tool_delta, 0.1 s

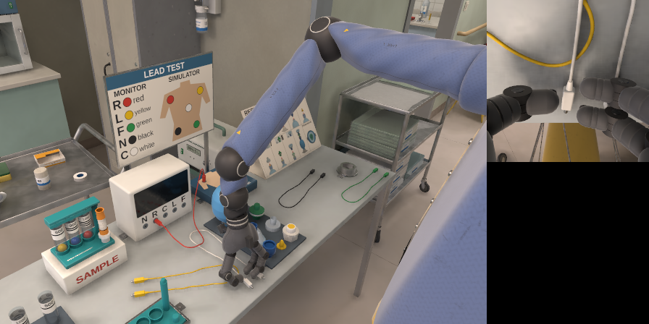R 26 845 783, 14 97 -18, 75 2 66, 18, tips 0 -20 157, 15 20 159, -15 20 159. Base. Camera 862, 1 50 86, 100 -2 0

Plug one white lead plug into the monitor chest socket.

R502500509500500501496t500503499i500497499m500497499 B500500500
